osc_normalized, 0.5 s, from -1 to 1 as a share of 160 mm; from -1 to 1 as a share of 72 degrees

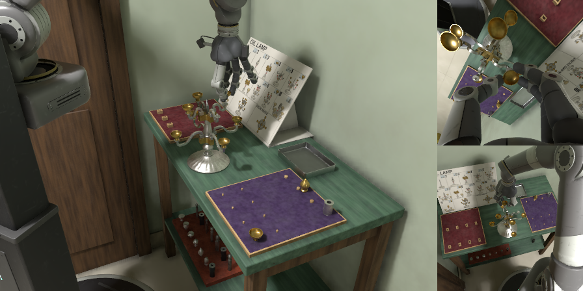R 494 -300 238, 2 1 -100, 100 -10 1, 26, tips 0 -24 176, 30 14 178, 0 25 178, -30 114 166. Base. Camera -516 -772 712, 77 38 -51, 44 -90 -1

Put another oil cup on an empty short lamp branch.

[-0.024, 0.018, -0.021, 0.025, -0.041, 0.000, 0.85, 0.000, 0.000, 0.000, 0.000, 0.000, 0.000, 0.000, 0.000, 0.000, 0.000, 0.000, 0.000, 0.000, 0.000, 0.000]
